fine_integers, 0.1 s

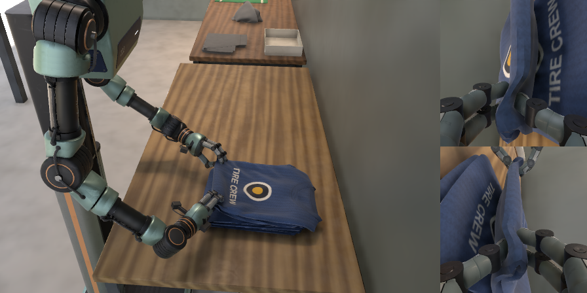R 367 -118 101, 45 88 -18, 27 6 96, 2, tips 0 -9 143, 12 11 145, -12 10 145. L 366 78 101, 81 -52 -27, -32 0 -95, 1, tips 0 7 142, 12 -11 146, -12 -11 146. Base. Camera 438 -984 924, -6 81 -58, 100 7 0
36652,-11788,10130,7686,21551,19000,211,0,-908,14316,1151,1053,14487,-1152,973,14506,36629,7785,10086,-12138,18096,-15086,125,0,697,14159,1152,-1139,14554,-1152,-1136,14557,0,0,0

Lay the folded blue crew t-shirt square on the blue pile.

35788,-11823,9224,7523,21487,18975,0,0,1472,12892,1152,-897,13535,-1151,-990,13533,35702,7845,9190,-11965,17925,-15094,0,0,-1453,12867,1151,915,13574,-1151,925,13500,-8,0,0
